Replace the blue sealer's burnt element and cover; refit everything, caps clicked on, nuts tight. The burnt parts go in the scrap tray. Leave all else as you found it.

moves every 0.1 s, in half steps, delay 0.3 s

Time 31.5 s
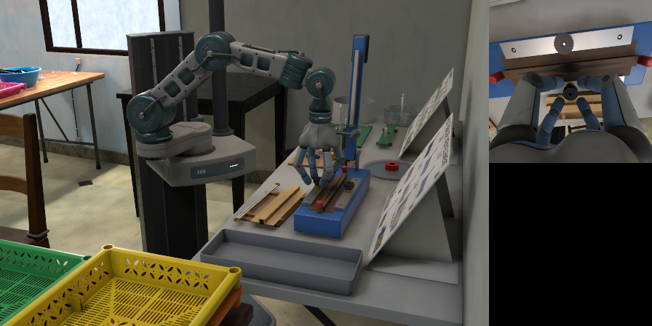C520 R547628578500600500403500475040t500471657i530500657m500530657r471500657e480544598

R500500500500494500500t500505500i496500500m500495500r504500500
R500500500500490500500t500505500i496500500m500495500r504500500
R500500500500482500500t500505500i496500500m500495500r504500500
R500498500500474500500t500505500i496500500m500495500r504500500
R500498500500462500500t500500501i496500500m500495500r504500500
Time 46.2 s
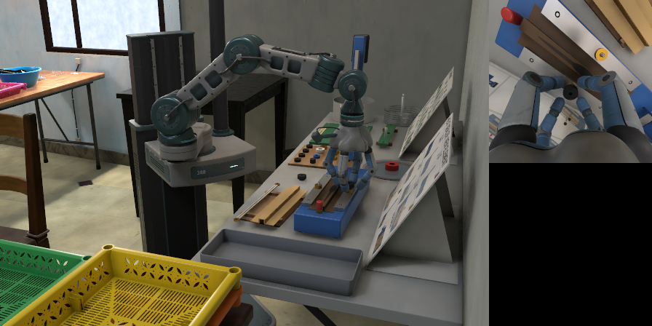C520 R566629570500600500568500573041t500470657i530500657m500530657r471500657e499546590

R500500500500612500500
R498500499500612500500
R500500500500612500500
R500500500500612500500
R500500500500612500500e496502500
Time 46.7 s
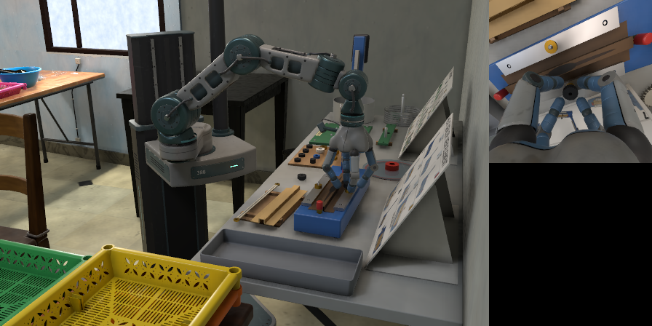C520 R566629570500600500597500478041t500470657i530500657m500530657r471500657e499545590

R500500500500614500500
R498500499500614500500
R500500500500612500500
R500500500501612498500
R500500500501612498500e499502497
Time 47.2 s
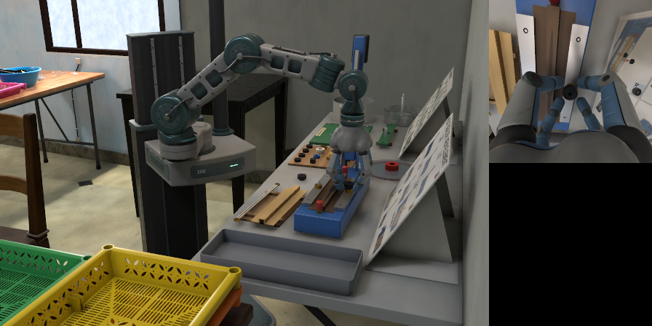C520 R566629570500600500530500404041t500470657i530500657m500530657r471500657e499545590

R500500500500612500500
R500500500500612500500
R500498500500614500500
R500500500500606500500e500498500
R500500500500566500500
